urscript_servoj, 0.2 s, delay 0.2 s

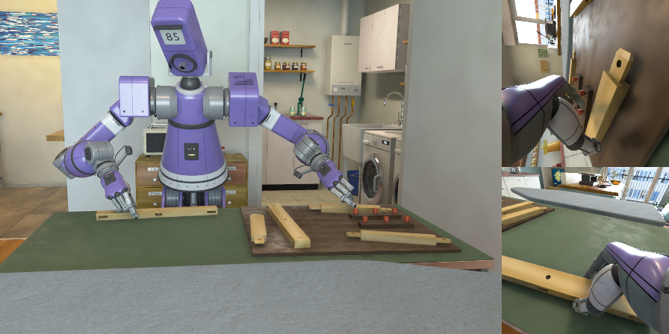R joints 27 48 -13 129 51 -62 40, 421 -149 875, -6 47 -88, 99 13 0, 22, tips 15 19 124, 15 66 125, 6 44 63, -10 42 56. L joints -2 58 19 126 9 -65 3, 419 497 905, 13 74 -66, -98 17 0, 45, tips 15 -6 125, 15 -88 125, 6 -44 74, -10 -40 66. Torso joints 421. Base. Camera 1775 82 1243, -98 8 -17, 8 100 1
servoj([0.4706, 0.8433, -0.2226, 2.2597, 0.8839, -1.0811, 0.7018]) # right
rq_move(198) # right
set_thumb([0.015, 0.019, 0.124]) # right
set_index([0.015, 0.066, 0.125]) # right
set_middle([0.006, 0.044, 0.063]) # right
set_ring([-0.010, 0.042, 0.056]) # right
servoj([-0.0360, 1.0040, 0.3334, 2.1984, 0.1538, -1.1331, 0.0550]) # left
rq_move(137) # left
set_thumb([0.015, -0.006, 0.125]) # left
set_index([0.015, -0.088, 0.125]) # left
set_middle([0.006, -0.044, 0.074]) # left
set_ring([-0.010, -0.040, 0.066]) # left
set_torso([0.421])
set_base([0.000, 0.000, 0.0000])

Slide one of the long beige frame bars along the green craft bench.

servoj([0.4641, 0.8439, -0.2203, 2.2611, 0.8838, -1.0771, 0.7016]) # right
rq_move(191) # right
set_thumb([0.015, 0.018, 0.124]) # right
set_index([0.015, 0.069, 0.126]) # right
servoj([-0.0271, 0.9713, 0.2821, 2.1697, 0.0958, -1.0973, 0.0696]) # left
rq_move(158) # left
set_thumb([0.015, -0.011, 0.125]) # left
set_index([0.015, -0.079, 0.125]) # left
set_middle([0.006, -0.044, 0.075]) # left
